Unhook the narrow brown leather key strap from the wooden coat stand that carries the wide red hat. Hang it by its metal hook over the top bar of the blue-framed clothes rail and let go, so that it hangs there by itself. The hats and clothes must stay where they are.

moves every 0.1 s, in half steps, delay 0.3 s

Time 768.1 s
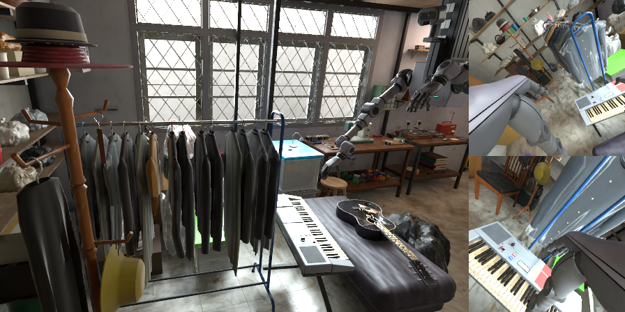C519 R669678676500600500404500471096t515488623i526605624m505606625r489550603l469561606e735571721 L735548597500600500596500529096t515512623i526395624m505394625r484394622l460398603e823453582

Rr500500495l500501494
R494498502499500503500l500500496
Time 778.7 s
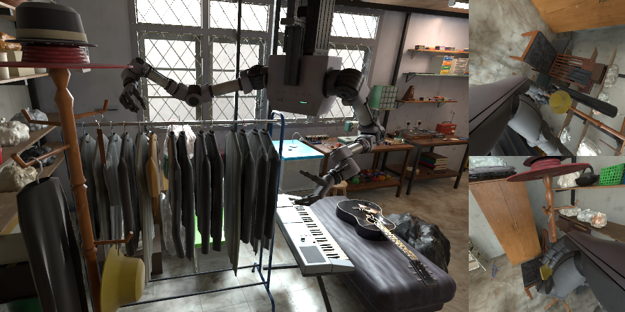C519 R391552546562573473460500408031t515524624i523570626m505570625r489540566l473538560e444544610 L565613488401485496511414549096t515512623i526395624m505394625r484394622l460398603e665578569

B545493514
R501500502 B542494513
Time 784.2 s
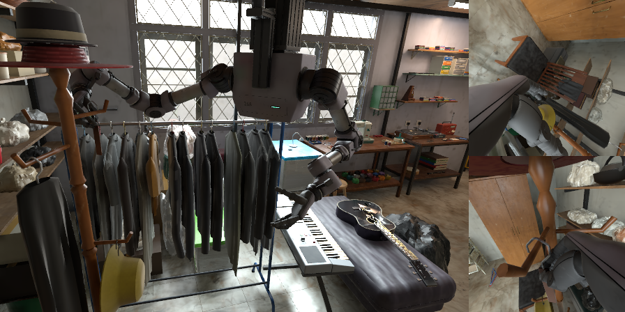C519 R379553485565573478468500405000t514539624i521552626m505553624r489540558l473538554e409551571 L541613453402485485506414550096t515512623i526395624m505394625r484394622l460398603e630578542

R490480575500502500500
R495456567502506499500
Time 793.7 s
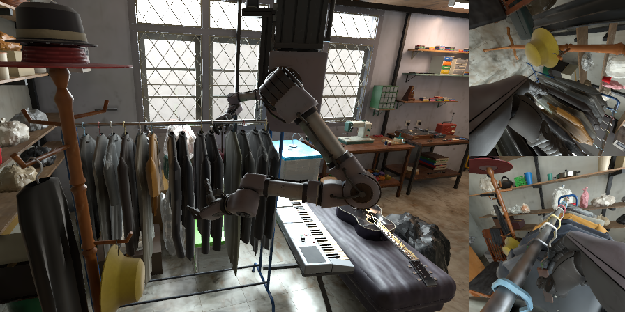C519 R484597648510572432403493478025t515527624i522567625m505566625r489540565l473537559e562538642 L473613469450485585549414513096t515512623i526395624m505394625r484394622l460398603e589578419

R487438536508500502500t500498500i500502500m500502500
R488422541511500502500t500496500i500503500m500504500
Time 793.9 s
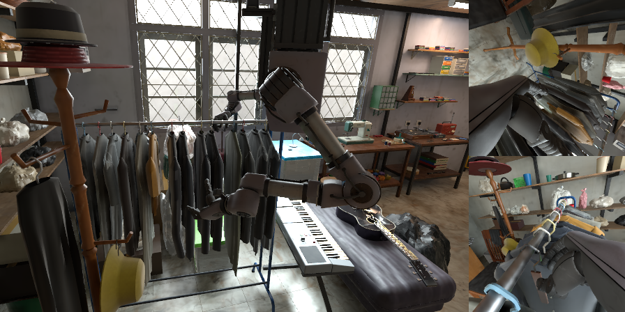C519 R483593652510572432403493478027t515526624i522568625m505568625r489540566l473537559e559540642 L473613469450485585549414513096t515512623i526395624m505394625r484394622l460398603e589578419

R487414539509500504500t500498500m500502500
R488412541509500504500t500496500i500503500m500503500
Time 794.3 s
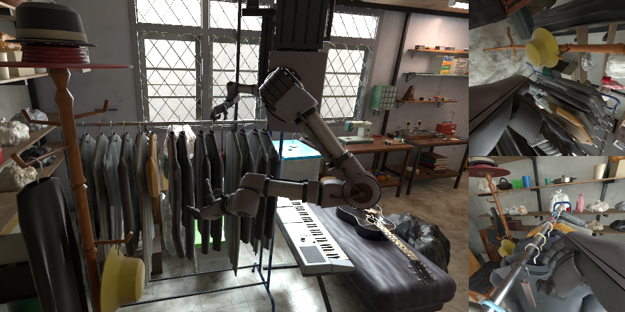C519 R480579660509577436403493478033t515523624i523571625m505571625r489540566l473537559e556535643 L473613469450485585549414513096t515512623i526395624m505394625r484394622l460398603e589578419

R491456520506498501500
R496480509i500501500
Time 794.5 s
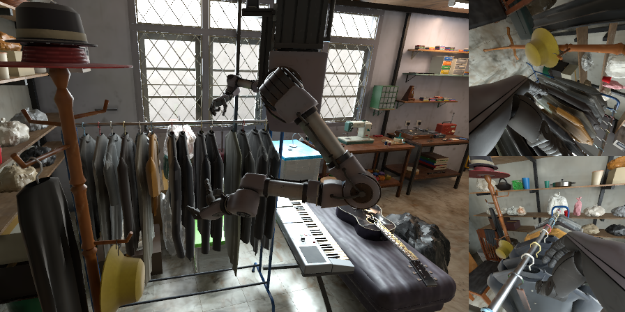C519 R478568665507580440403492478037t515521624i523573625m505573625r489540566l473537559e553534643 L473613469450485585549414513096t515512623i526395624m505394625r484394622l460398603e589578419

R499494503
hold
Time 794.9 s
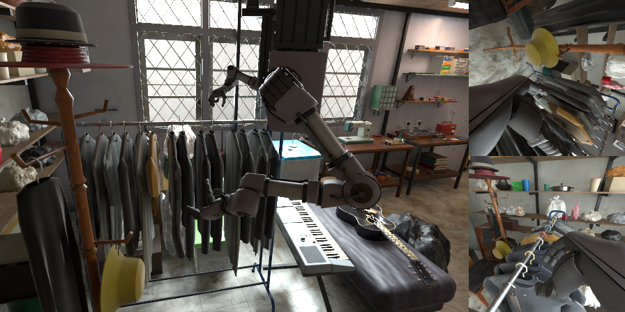C519 R477562668507581442403492477040t515519624i523574625m505574625r489540566l473537559e549535643 L473613469450485585549414513096t515512623i526395624m505394625r484394622l460398603e589578419

hold
hold
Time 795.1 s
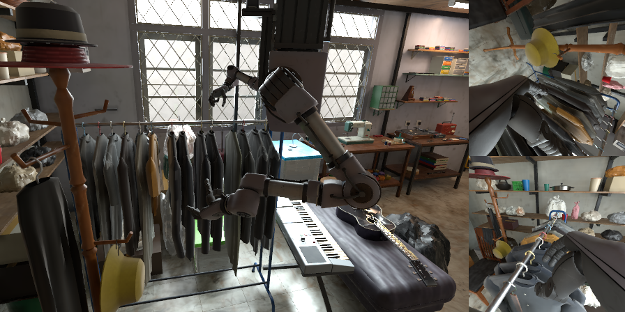C519 R477562668507581442403492477040t515519624i523574625m505574625r489540566l473537559e549535643 L473613469450485585549414513096t515512623i526395624m505394625r484394622l460398603e589578419

hold
hold
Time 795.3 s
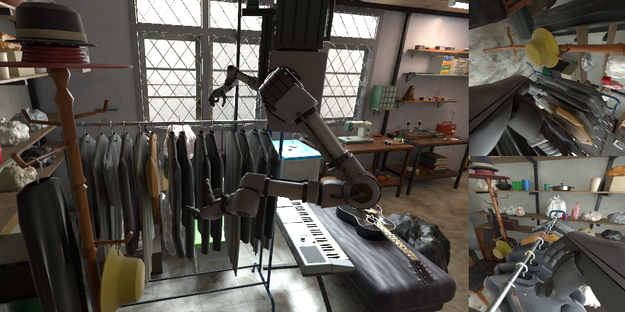C519 R477562668507581442403492477040t515519624i523574625m505574625r489540566l473537559e549535643 L473613469450485585549414513096t515512623i526395624m505394625r484394622l460398603e589578419

hold
hold
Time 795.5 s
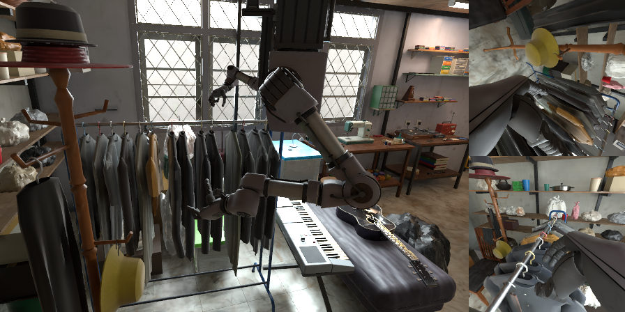C519 R477562668507581442403492477040t515519624i523574625m505574625r489540566l473537559e549535643 L473613469450485585549414513096t515512623i526395624m505394625r484394622l460398603e589578419

hold
hold
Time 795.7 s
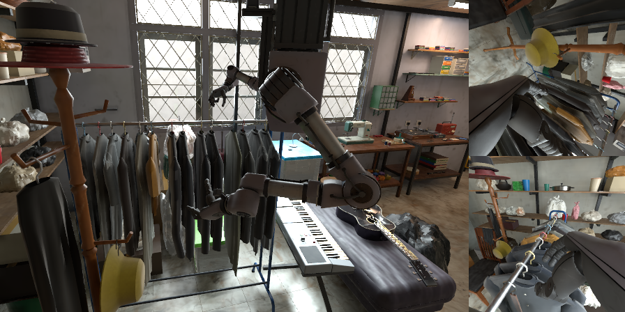C519 R477562668507581442403492477040t515519624i523574625m505574625r489540566l473537559e549535643 L473613469450485585549414513096t515512623i526395624m505394625r484394622l460398603e589578419

hold
hold
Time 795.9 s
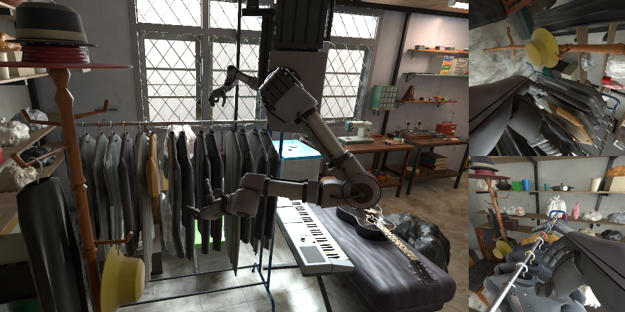C519 R477562668507581442403492477040t515519624i523574625m505574625r489540566l473537559e549535643 L473613469450485585549414513096t515512623i526395624m505394625r484394622l460398603e589578419

hold
hold
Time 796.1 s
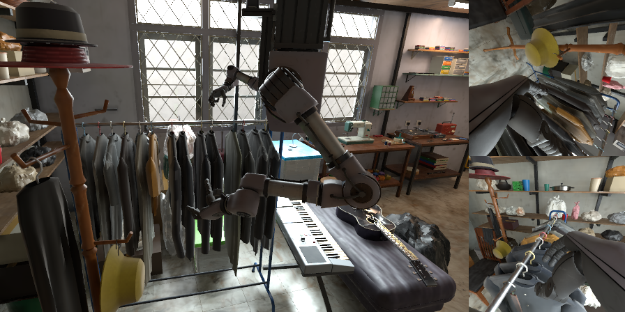C519 R477562668507581442403492477040t515519624i523574625m505574625r489540566l473537559e549535643 L473613469450485585549414513096t515512623i526395624m505394625r484394622l460398603e589578419

hold
hold
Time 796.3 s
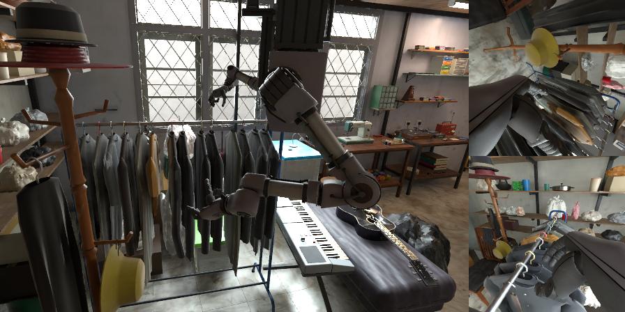C519 R477562668507581442403492477040t515519624i523574625m505574625r489540566l473537559e549535643 L473613469450485585549414513096t515512623i526395624m505394625r484394622l460398603e589578419

hold
hold
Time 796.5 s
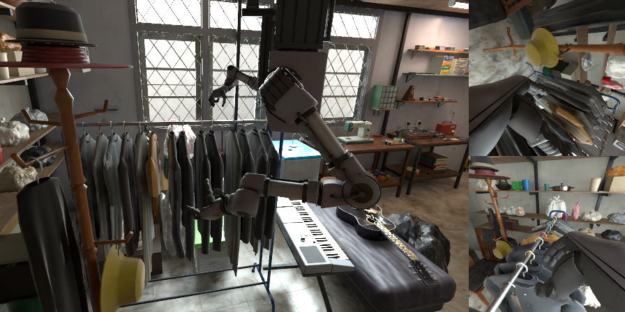C519 R477562668507581442403492477040t515519624i523574625m505574625r489540566l473537559e549535643 L473613469450485585549414513096t515512623i526395624m505394625r484394622l460398603e589578419

hold
hold
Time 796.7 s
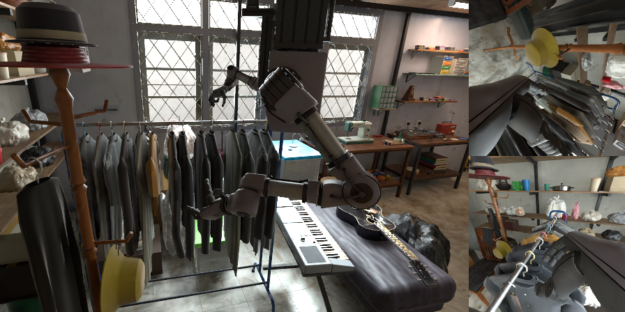C519 R477562668507581442403492477040t515519624i523574625m505574625r489540566l473537559e549535643 L473613469450485585549414513096t515512623i526395624m505394625r484394622l460398603e589578419

done
